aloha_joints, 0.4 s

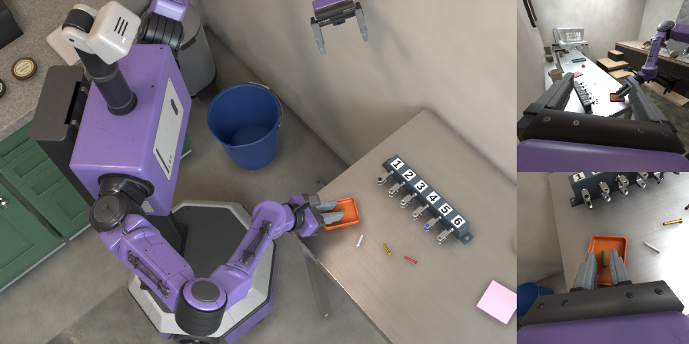R joints 102 45 48 124 -2 45 84, 508 -74 882, 66 43 -61, 54 -84 0, 24. L joints 149 75 23 102 32 -65 86, 518 250 1148, 28 -96 -7, -95 -26 -18, 94. Torso joints 750. Camera 652 -820 2558, -18 44 -88, 98 12 -14
[2.596, 1.311, 0.398, 1.786, 0.550, -1.137, 1.505, 1.00, 1.779, 0.779, 0.846, 2.163, -0.032, 0.778, 1.472, 0.26, 0.750]

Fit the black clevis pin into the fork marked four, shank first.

[2.594, 1.310, 0.398, 1.784, 0.552, -1.140, 1.504, 1.00, 1.926, 0.576, 0.843, 2.008, 0.382, 0.668, 1.372, 0.26, 0.750]
